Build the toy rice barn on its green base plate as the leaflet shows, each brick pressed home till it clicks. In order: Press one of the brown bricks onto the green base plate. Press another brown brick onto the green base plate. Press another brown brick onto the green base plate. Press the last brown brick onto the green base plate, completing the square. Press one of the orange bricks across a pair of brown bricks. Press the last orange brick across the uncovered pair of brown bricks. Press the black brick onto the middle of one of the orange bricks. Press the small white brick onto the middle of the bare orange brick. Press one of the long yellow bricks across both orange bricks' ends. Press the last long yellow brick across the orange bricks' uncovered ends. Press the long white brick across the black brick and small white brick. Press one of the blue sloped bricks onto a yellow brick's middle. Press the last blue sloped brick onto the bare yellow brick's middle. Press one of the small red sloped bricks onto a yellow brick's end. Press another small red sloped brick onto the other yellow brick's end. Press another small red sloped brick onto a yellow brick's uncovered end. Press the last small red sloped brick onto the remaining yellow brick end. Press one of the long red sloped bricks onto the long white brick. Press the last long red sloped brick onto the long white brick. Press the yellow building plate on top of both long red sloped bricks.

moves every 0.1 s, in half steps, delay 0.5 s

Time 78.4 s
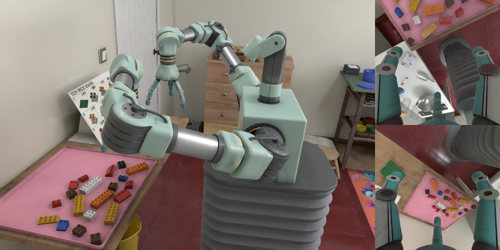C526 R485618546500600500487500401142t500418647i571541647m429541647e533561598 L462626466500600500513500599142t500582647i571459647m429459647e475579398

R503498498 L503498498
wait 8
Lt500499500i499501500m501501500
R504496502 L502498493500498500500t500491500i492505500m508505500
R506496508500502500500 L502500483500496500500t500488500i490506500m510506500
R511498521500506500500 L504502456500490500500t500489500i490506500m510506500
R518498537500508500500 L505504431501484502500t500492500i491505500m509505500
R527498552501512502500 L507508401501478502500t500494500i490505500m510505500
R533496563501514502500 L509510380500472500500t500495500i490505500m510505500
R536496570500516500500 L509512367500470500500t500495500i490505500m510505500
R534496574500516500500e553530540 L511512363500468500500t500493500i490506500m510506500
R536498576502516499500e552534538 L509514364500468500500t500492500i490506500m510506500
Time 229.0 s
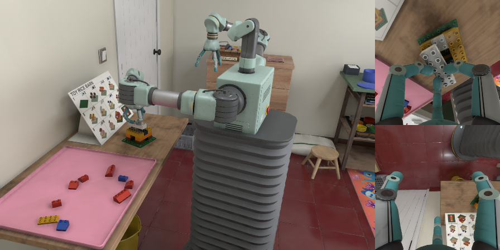C526 R537618687500600500431500428142t500418647i571541647m429541647e603580693 L442674608500600499550501587022t500523633i515491633m485491632e452609538

hold
hold
L502498496
hold
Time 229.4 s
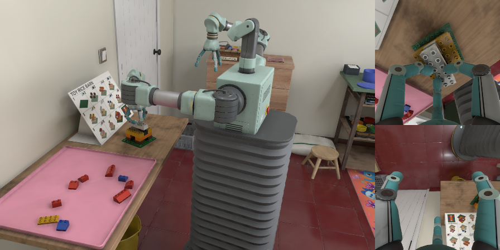C526 R537618686500600500431500428142t500418647i571541647m429541647e603580693 L443677611500600500554500584022t500523633i515491633m485491632e453610541

hold
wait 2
L502500499
L500504500
L501506502500498500500
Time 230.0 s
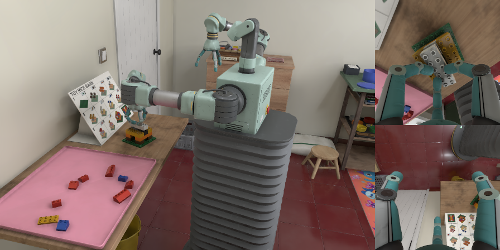C526 R537618687500600500431500428142t500418647i571541647m429541647e603580693 L443677611499600500554500584022t500523633i515491633m485491632e452610541

L502506499
L502506499
L500506497
L500506497
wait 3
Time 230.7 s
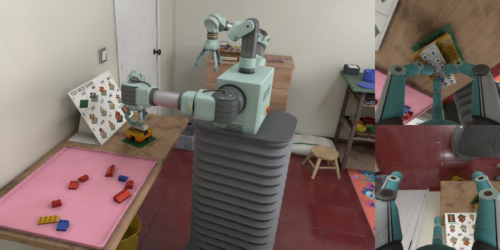C526 R537618687500600500431500428142t500418647i571541647m429541647e603580693 L443678611499600500553500585022t500523633i515491633m485491632e453611541

hold
hold
L502506496t500491495i488507492m511507492
L502510496t500490494i488507491m512508491
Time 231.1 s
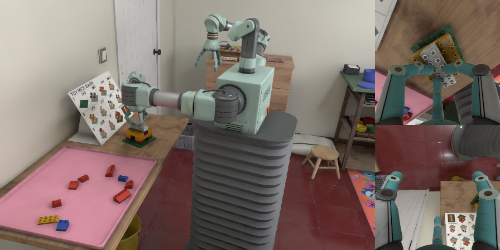C526 R537618687500600500431500428142t500418647i571541647m429541647e603580693 L443679611499600500553500585022t500523633i515491633m485491632e453612541

L502518496
L502524496i487508491
L502530496
L502534496
L502534496
L502532496
L502532496
hold
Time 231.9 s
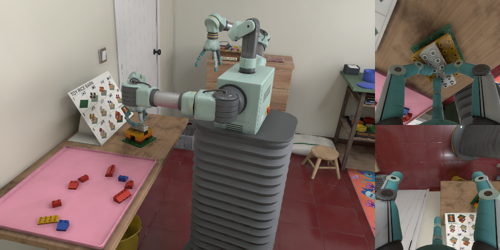C526 R537618686500600500431500428142t500418647i571541647m429541647e603580693 L443679611499600501553500585022t500523632i515491632m485491631e453612541

hold
hold
hold
L502518496
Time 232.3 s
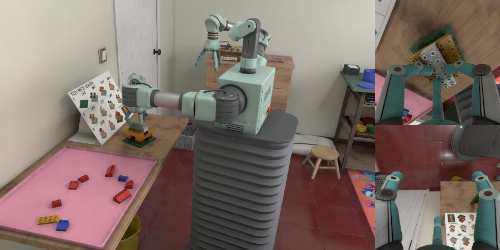C526 R537618686500600500431500428142t500418647i571541647m429541647e603580693 L443680611499600501553500585023t500523631i515491631m485490631e453613541

L502506496t500493497i490506495m510506495
L502500496t500497499i496502499m504502499
L502494496t500501500i501500500m499500500
L502492496t500502500i501499500m499499500
L502490496500500500500
L502486496i502499500m498499500
L502482493t500495501i498502501m501502501
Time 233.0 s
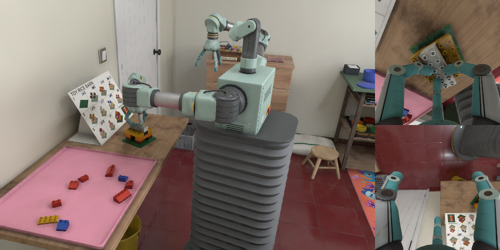C526 R537618687500600500431500428142t500418647i571541647m429541647e603580693 L443680611499600501553500585023t500523631i515491631m485490631e453613542

L502478483500496500500t500494501
L502476466500492500500t500494501m502502501
L503482432500482500500t500495501m502501501
L504488396500472500500t500498499i497502498m503501499
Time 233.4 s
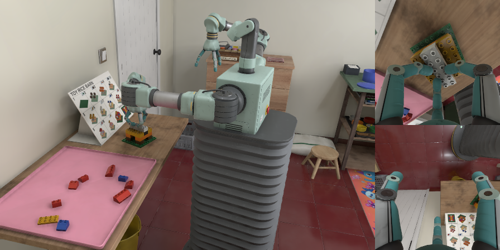C526 R536618687500600500431500428142t500418647i571541647m429541647e603580693 L443680611500600500553500585025t500524631i516490631m484490631e453612541

L504494364500464500500t500498500i500500501m501500500
L503496344500458500500t500498498i496502498m504502498
L504496335500456500500t500500501i501499501m499500501
L505498332499454498500m499500501e504512341
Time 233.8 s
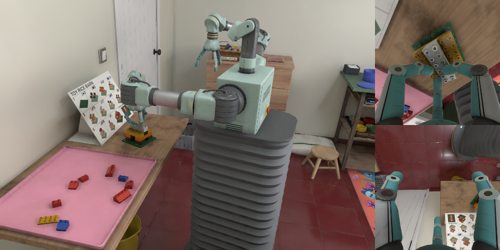C526 R537618687500600500431500428142t500418647i571541647m429541647e603580693 L443677609499600500552500585019t500519632i515492632m485491632e452610539

L505498332499454498500i502499501e519512344
L505500332499454498500e529512344
L505504332500454500500e543512343
L506512334500454500500
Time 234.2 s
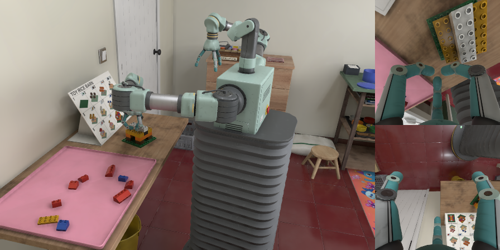C526 R537618687500600500431500428142t500418647i571541647m429541647e603580693 L443676589499600500535500594015t500516632i513492632m487492632e448609519

L504524338500456500500
L503536346499460498500
L506544370499466498500
L504542396499472498500
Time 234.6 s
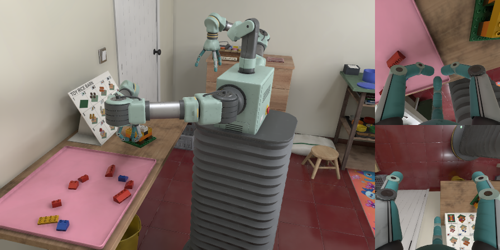C526 R537618687500600500431500428142t500418647i571541647m429541647e603581693 L443675561499600500509500600016t500516633i514492632m486492632e449611491

L503534435500482500500
L501526462500490500500
L501516484
L502510493498498501500
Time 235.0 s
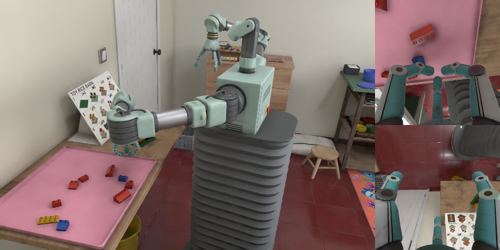C526 R537618686500600500431500428142t500418647i571541647m429541647e603581693 L443679533499600500482499598016t500516633i514492632m486492633e459614465

hold
hold
L502498499500500500500
hold
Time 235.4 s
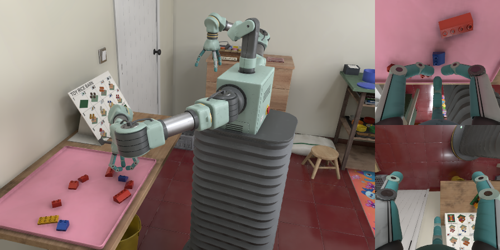C526 R537618686500600500431500428142t500418647i571541647m429541647e603580693 L443686520500600500470500595016t500516633i514492632m486492633e467616454

hold
hold
hold
hold
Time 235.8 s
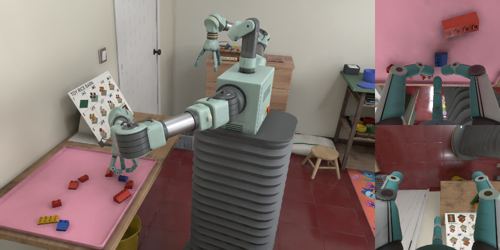C526 R537618686500600500431500428142t500418647i571541647m429541647e603580693 L443687519500600500469500595016t500516633i514492632m486492633e467617454

hold
L503504500
L501514502
L501526502
L500534500
L502532499
L503522500
L503512500t500494499i496502500m504502500
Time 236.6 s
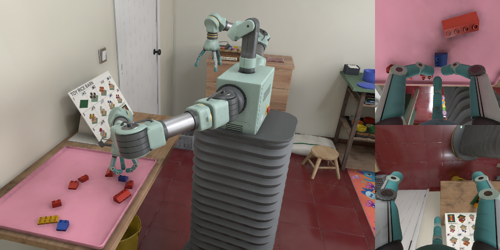C526 R537618686500600500431500428142t500418647i571541647m429541647e603580693 L443688519500600500469500595016t500516633i514492632m486492633e467617454

hold
L502500499t500495500i496502500m504502500
Lt500496500i496503500m504503500
Lt500496500i496503500m504503500
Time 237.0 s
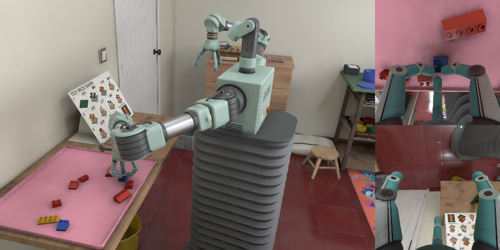C526 R537618686500600500431500428142t500418647i571541647m429541647e603580693 L442693519500600500469500595016t500516633i514492632m486492633e467619455

Lt500498500i500501500m504503500
L502500499t500499499i498501499m502501499
Lt500497497i495503496m505502496
hold
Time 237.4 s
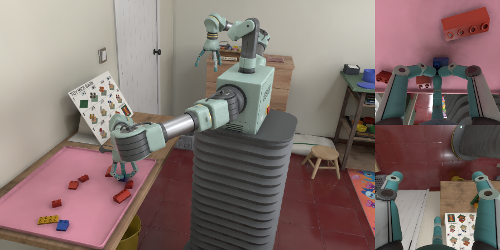C526 R537618686500600500431500428142t500418647i571541647m429541647e603580693 L443695519500600500469500595007t500511632i510494632m490494633e466620455

hold
L502498499
L502492499
L501480502
L501462514500502500500i495503496m505503496
L503446533500504500500t500496498i494503496
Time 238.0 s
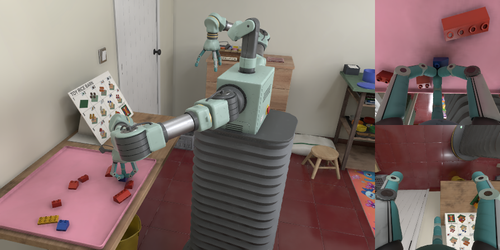C526 R537618686500600500431500428142t500418647i571541647m429541647e603580693 L443694519500600500469500595004t500510632i509495633m492495633e466620455

L505432559500508500500
L506424584500510500500t500496497
L507420601500512500500
L507420611500512500500
L507428614500512500500
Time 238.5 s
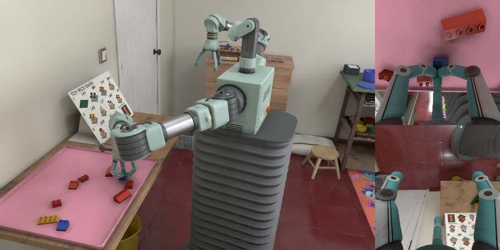C526 R536618686500600500431500428142t500418647i571541647m429541647e603580693 L442692520500600500469500595004t500510632i509495633m492495633e466619455

L508438615500512500500
L508456615500512500500
L508472615500512500500
L508488615500512500500
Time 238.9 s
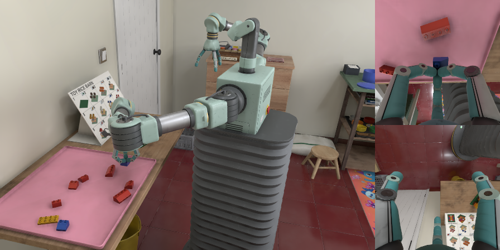C526 R537618686500600500431500428142t500418647i571541647m429541647e603580693 L443680532499600500474500597004t500510633i509495633m492495633e460615464

L507494614502512499500
L507498614502512499500
L507498614503512500500
L507498614501512502500
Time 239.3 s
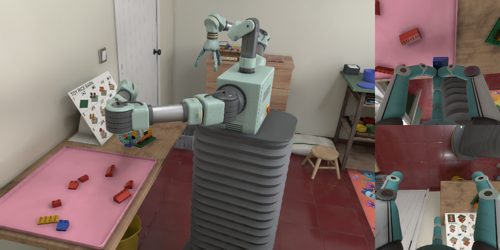C526 R537618687500600500431500428142t500418647i571541647m429541647e603580693 L445669552500600499481500598004t500510632i509495633m492495633e452609482

L507498614501512502500
L507496614501512502500
L508498612501512502500
L507498608501512502500
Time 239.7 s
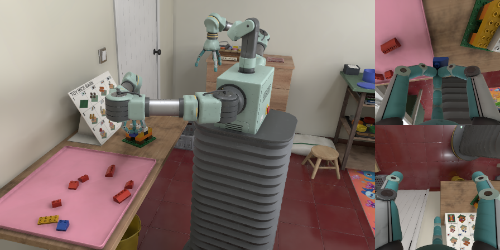C526 R537618687500600500431500428142t500418647i571541647m429541647e603580693 L446668572500600499488501599004t500510632i509495633m492495633e448608502

L507500601500512500500
L506502586502510499500
L504508568
L503514543501504502500
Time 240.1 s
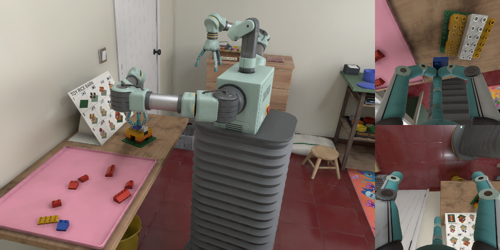C526 R537618687500600500431500428142t500418647i571541647m429541647e603580693 L447668589500600499494501600004t500510632i509495633m492495633e448608522

L501516522
L502514506501502502500
hold
hold
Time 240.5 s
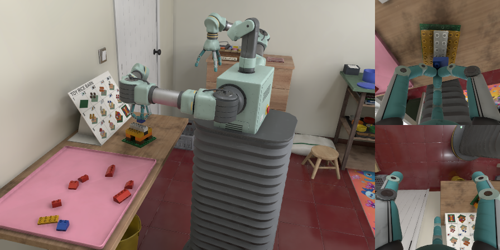C526 R537618687500600500431500428142t500418647i571541647m429541647e603580693 L448668610500600499502501600003t500510632i509495633m492495633e452607540

hold
L502498499
hold
hold
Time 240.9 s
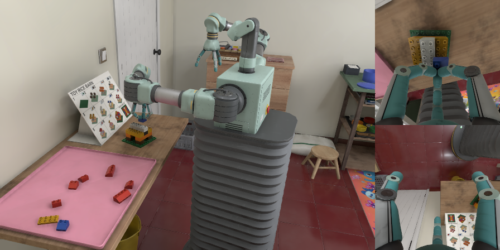C526 R537618687500600500431500428142t500418647i571541647m429541647e603580693 L449671616500600499504501600003t500510632i509495633m492495633e455609546

hold
hold
L502500496500502500500
L502508499500506500500
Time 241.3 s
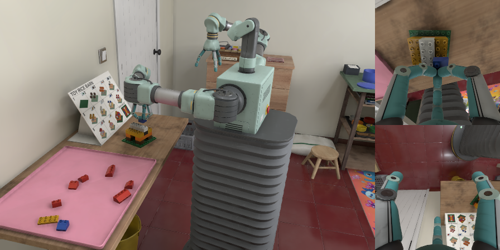C526 R537618687500600500431500428142t500418647i571541647m429541647e603580693 L449672616500600500504500600003t500510632i509495633m492495633e454609546

L503516500500508500500
L503524500
L502524499
L499522496
L498516494
L501510494
